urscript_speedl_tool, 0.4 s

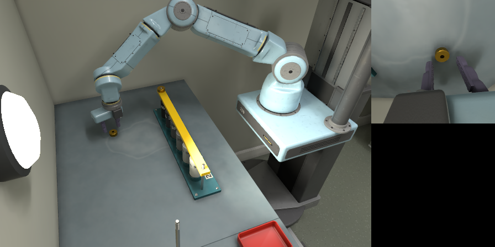R -258 695 798, 0 100 1, -80 0 -59, 42. Camera 736, 0 65 76, 100 0 0

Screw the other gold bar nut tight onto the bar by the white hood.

speedl(in_tool([0.004, 0.004, 0.049, 0.00, 0.00, 0.00]), a=5)
rq_move(105)
